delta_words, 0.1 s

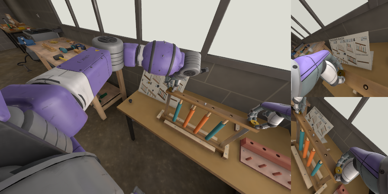R 458 357 216, 0 100 0, 18 0 98, 20, tips 14 30 124, 24 64 125, 6 65 124, -10 40 63. L 152 357 444, 0 100 0, 25 0 -97, 19, tips 16 -30 124, 24 -63 125, 6 -64 125, -10 -40 63. Base. Head 37 44. Camera 665, 0 70 72, 100 0 0

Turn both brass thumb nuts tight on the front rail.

R away 1 cw 1 close 15t503528489i498484494m499486494r500500497 L left 1 away 1 cw 1 close 15t503469488i498515495m499515494r500500497 B500500500
